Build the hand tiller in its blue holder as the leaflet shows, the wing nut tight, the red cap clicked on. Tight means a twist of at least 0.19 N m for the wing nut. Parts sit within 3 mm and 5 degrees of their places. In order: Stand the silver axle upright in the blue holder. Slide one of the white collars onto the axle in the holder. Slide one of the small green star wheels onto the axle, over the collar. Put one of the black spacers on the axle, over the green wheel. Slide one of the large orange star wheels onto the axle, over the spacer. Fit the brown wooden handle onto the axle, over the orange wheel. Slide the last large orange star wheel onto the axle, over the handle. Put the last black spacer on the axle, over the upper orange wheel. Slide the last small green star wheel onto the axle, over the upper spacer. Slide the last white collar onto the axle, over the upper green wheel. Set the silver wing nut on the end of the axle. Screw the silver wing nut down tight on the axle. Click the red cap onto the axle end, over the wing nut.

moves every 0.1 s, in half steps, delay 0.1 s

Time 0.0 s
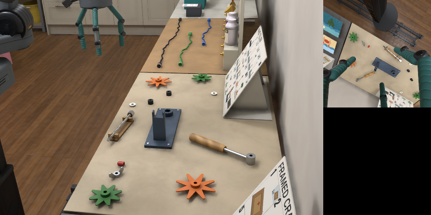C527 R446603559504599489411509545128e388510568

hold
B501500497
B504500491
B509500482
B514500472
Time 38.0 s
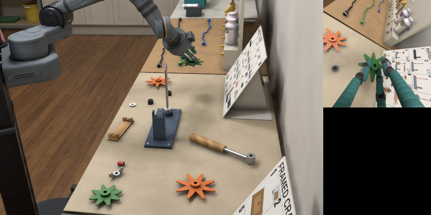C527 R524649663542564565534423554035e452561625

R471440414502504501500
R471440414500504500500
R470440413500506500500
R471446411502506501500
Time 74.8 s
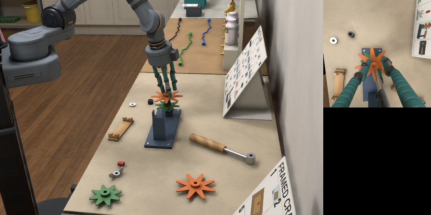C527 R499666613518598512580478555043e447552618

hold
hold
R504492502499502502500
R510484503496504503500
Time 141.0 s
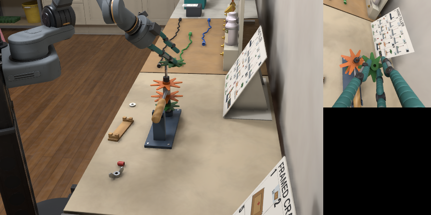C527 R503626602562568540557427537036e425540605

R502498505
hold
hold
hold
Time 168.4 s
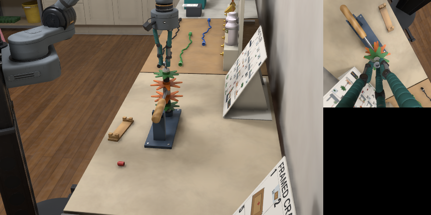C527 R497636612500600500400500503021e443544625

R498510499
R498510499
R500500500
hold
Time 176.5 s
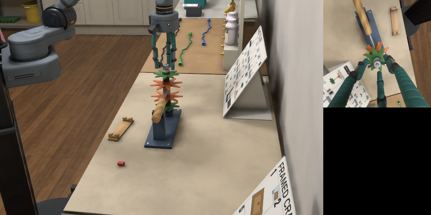C527 R497638612500600500403500477052e443544625

hold
hold
hold
hold
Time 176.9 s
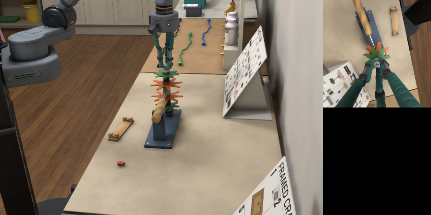C527 R497638612500600500403500477022e443544625

hold
R500500500500506500492
R500500500500544500500
R500500500499586502500
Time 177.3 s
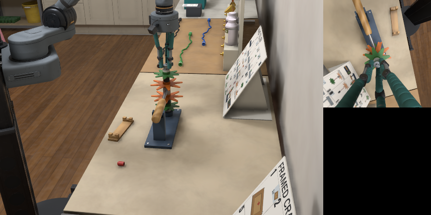C527 R497638612500600500402500479021e443544625

R500500500499606502500
R500500500499608502500
R498500499499608502500
R498500499499608502500e495514504
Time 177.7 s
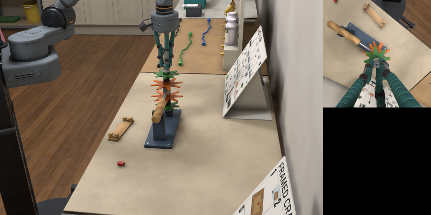C527 R497638612500600500412500547021e443546625

R498500499499608502500
R499500502499608502500
R500500500499608502500
R500500500499608502500
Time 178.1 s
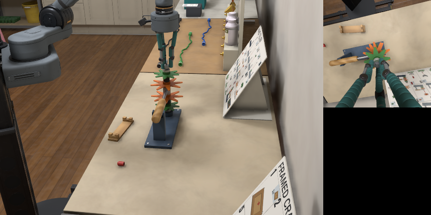C527 R497638612500600500473500596021e442548626

R498500499499608502500
R497500501499608502500
R498500499499610502500e496514503
R499500502499608502500
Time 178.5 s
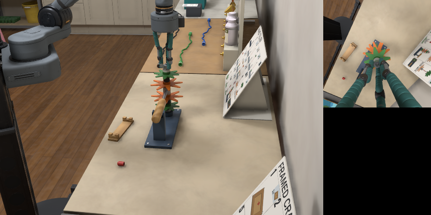C527 R497638612501600501551499586021e442549626

R500500500499608502500
R500500500499608502500
R500500500499608502500
R499500502499608502500
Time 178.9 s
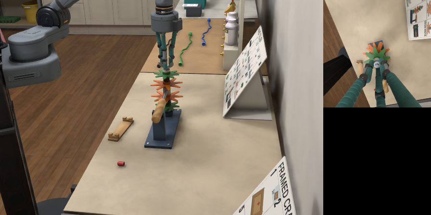C527 R497638612500600500597500523021e441552627

R499500502500608500500e496518503
R498500499500608500500
R498500499500608500500
R500500500500608500500
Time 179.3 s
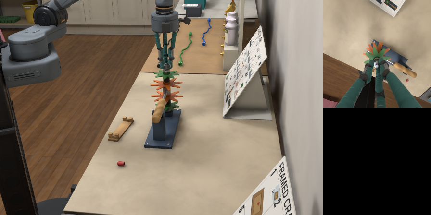C527 R497638612500600500584500446021e441555627

R500500500499608502500
R500500500499608502500
R500500500499610502500
R500500500499602502500
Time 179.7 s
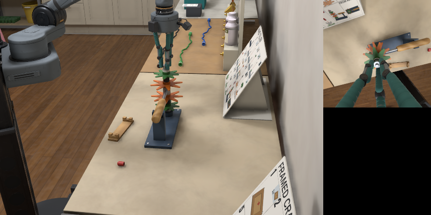C527 R497638612500600500519500402021e441556627

R500500500500564500500
Re497508501
hold
hold
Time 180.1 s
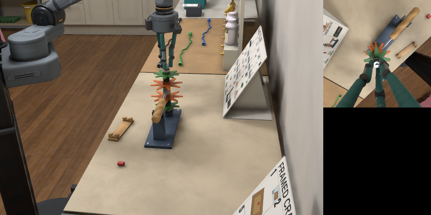C527 R497638612500600501471501404021e440558627

R500500500500500500540
R500500500500500500540
R500500500500500500540
R500500500500500500538
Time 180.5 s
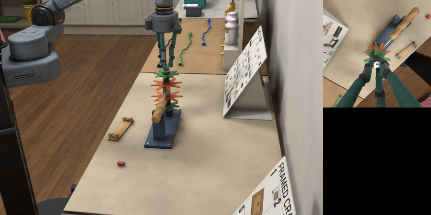C527 R497638612500600501471501404027e440558627

hold
hold
hold
hold
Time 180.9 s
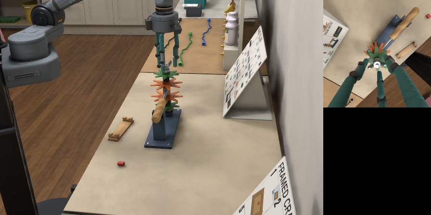C527 R497638612500600501471501404061e440558627

R500500500500492500500
R500500500500456500500
R500500500500416500500
R500500500500396500500
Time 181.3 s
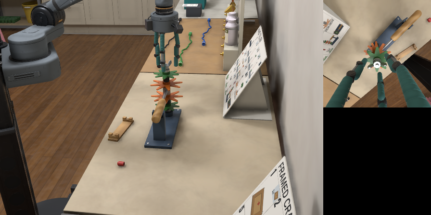C527 R497638612500600500484500401064e440558627

R500500500500392500500
R499500502502392501500
R500500500503392499500e502492496
R502500501503392499500
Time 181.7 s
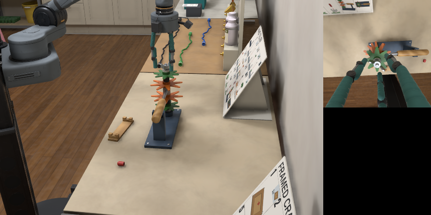C527 R497638612499600500559500419064e441555627

R500500500501392498500
R500500500500392500500
R498500499500392500500
R500500500502392501500e500498500
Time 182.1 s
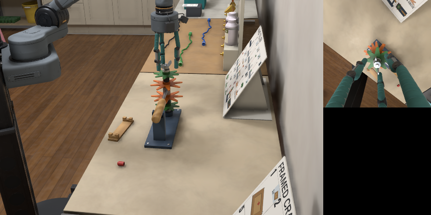C527 R497638612500600500599500487064e441553627

R500498500503392499500
R500500500503392499500
R500502500500392500500
R501500498500394500500
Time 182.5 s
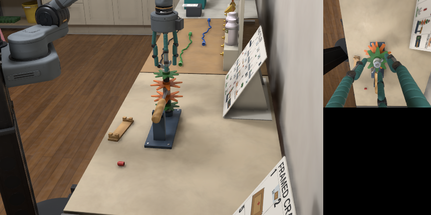C527 R497638612500600501578500563064e442551627

R500498500502392501500
R500500500502392501500
R500500500501392498500
R500500500501392498500e501498498
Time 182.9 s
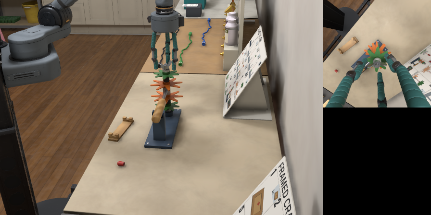C527 R497638612500600500509500600064e442548626

R499500502502392501500
R500500500502392501500
R500500500500394500500
R500500500500394500500
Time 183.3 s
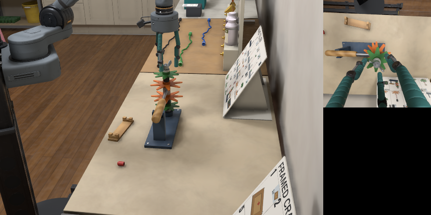C527 R497638612500600500434500575064e443547626

R500498500500392500500
R500500500502392501500
R500502500502400501500
R501500498500436500500
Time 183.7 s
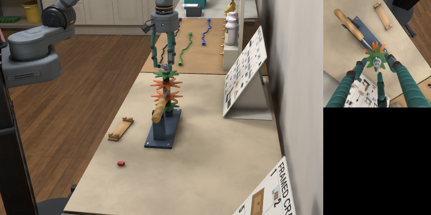C527 R497638612500600500400500505064e443545625

hold
hold
R499500502502502501460
R500500500502500501460
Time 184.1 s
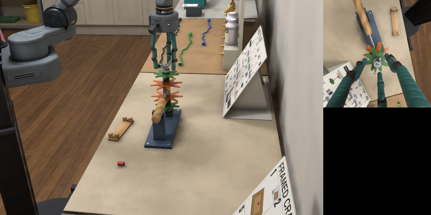C527 R497638612500600500403500477064e443544625

R500500500500500500460
R500500500500500500460
R500500500500500500463
hold
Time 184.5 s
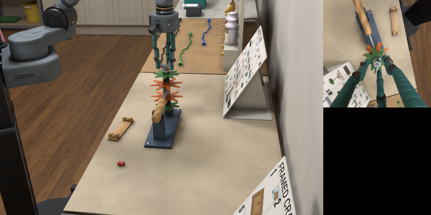C527 R497638612499600500403500477043e444544624

hold
hold
hold
hold
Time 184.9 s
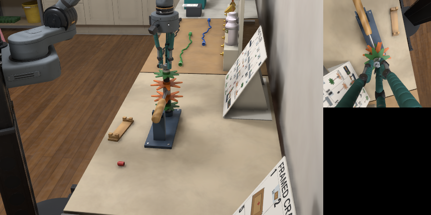C527 R497638612500600500403500477022e444544624

R499500502500508500492
R499500502500546500500e495508504
R500500500500584500500
R500500500500604500500
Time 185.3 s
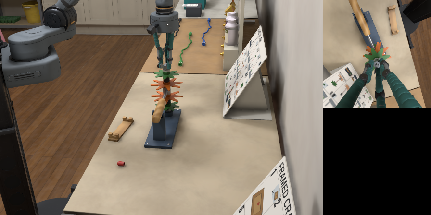C527 R497638612500600500400500491021e443544625

R500500500500608500500
R500500500500608500500
R500500500499608502500e498514504
R500500500499608502500
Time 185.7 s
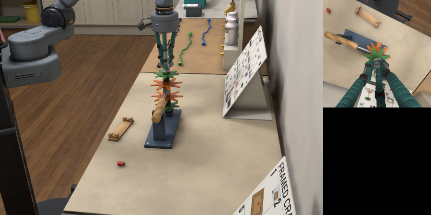C527 R497638612500600500423500564021e443546625

R500500500500608500500
R500500500500608500500
R500500500499608502500
R500500500499610502500
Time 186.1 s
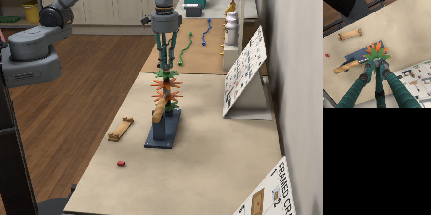C527 R497638612500600500492500600021e442548626

R500500500498608499500e495512504
R498500499498608499500
R498500499497608501500
R500500500499608502500
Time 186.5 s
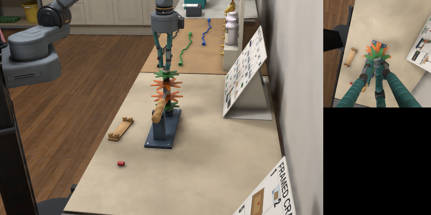C527 R497638612500600500567499574021e442550626

R500500500499608502500
R500500500497608501500e497518505
R500500500497608501500
R498500499497610501500
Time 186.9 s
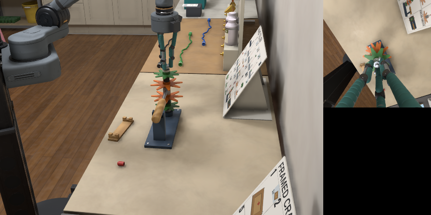C527 R497638612500600501600500504021e441553627

R498500499499608502500
R498500499499608502500
R500500500499608502500
R499500502499608502500
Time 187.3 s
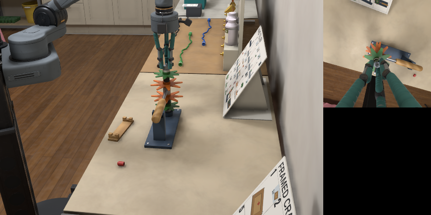C527 R497638612501600501571500430021e441555627

R500500500499608502500e501518503
R500500500499608502500
R497500501499600502500
R497500501499564502500
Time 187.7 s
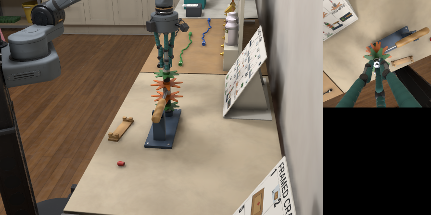C527 R497638612501600500499500400021e440558627

R500500500501524503500
R500500500
hold
hold
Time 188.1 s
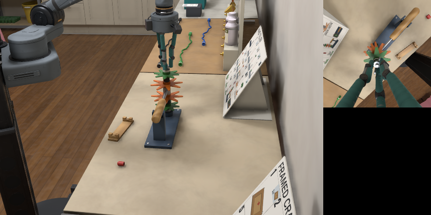C527 R497638612500600500471500404021e440558627

R497500501500500500540
R499500502500500500540
R500500500502500501540
R501500498501500503536
